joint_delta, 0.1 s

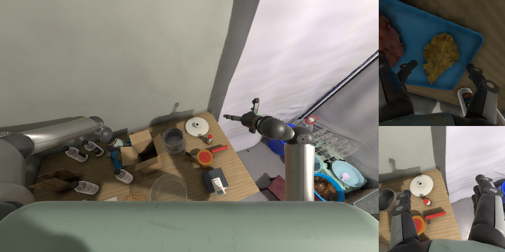R joints 1 20 13 129 -68 -58 158, 561 -266 340, 78 12 -61, 14 -99 -1, 126, tips 0 -75 145, 23 74 147, 0 74 147, -23 74 147. L joints 61 55 -101 70 -55 -6 64, 471 462 49, -5 4 -100, -74 67 6, 101, tips 0 60 145, 23 -102 129, 0 -58 146, -23 -100 132. Torso joints 933. Base. Head 0 54. Camera 127 1 849, 58 0 -82, 0 -100 0

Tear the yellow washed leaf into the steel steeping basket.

R499500500501501500499500t500500500m500500500r500500500 L478478497466524505492499t500500500i500500500m500500500r500496496 B500500500
